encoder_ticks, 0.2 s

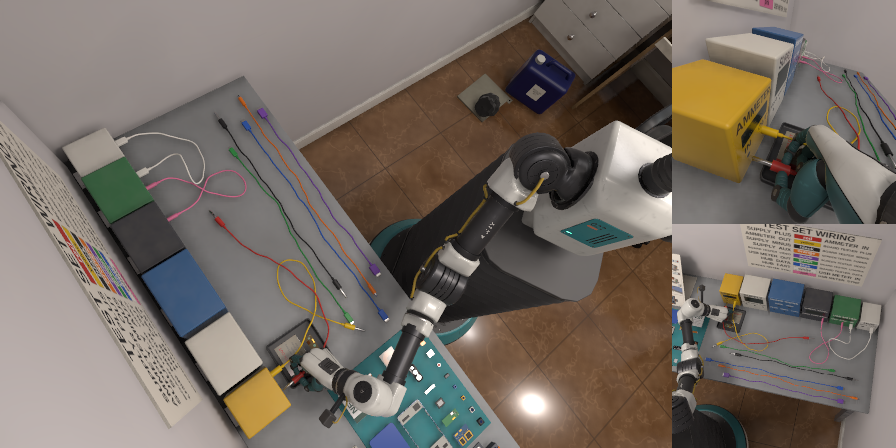R joints 39 4 49 -40 -87 131, 569 -407 16, 36 -23 -91, -54 -84 0, 2, tips 19 33 107, 20 56 107, 7 45 62, -10 43 55, -22 42 51. Torso joints 334. Base. Camera 571 -529 1118, -34 4 -94, -39 90 18
2495,2095,2606,1589,1053,3541,2,19,33,107,20,56,107,7,45,62,-10,43,55,-22,42,51,334,0,0,2048

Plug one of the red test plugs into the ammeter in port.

2510,2098,2582,1590,1062,3546,0,19,43,103,21,48,102,7,45,62,-10,44,55,-21,42,51,335,0,0,2048
